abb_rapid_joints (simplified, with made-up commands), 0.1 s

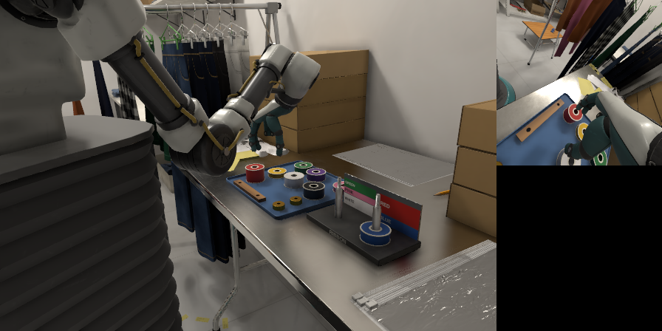R joints 32 -1 92 38 -110 -62, 507 -122 116, -1 0 -100, 18 98 0, 67, tips 15 6 124, 24 88 126, 6 87 125, -10 40 66, -22 39 59. Torso joints 343. Base. Camera -223 -610 384, 75 57 -34, 59 -81 -6
MoveAbsJ [31.8,-0.6,92.4,38.3,-109.9,-62.1], v10, fine, tool0;
g_MoveTo 66.7;
Set_thumb [14.6,5.7,124.5];
Set_index [24.2,87.5,125.7];
Set_middle [5.9,87.2,125.2];
Set_ring [-9.9,39.9,66.3];
Set_little [-21.6,39.0,59.1];
Set_torso [343.0];
Set_base [0.0,0.0,0.0];

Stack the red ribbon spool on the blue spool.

MoveAbsJ [33.8,-7.2,84.7,30.6,-104.7,-65.4], v400, fine, tool0;
g_MoveTo 67.1;
Set_thumb [14.7,5.8,124.5];
Set_index [24.1,87.7,125.7];
Set_middle [5.9,87.4,125.2];
Set_ring [-9.9,39.9,66.5];
Set_little [-21.1,39.2,58.9];
